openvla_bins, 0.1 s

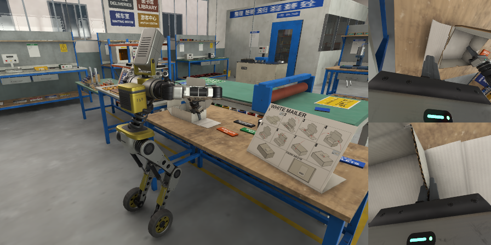R 124 -34 1684, 31 77 56, 65 26 -71, 3. L -109 -235 1883, 30 95 2, 59 -17 -79, 0. Base. Camera 576, -1 -94 -35

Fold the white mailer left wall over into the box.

128 128 128 128 128 128 0 128 128 128 128 128 128 4 128 128 128
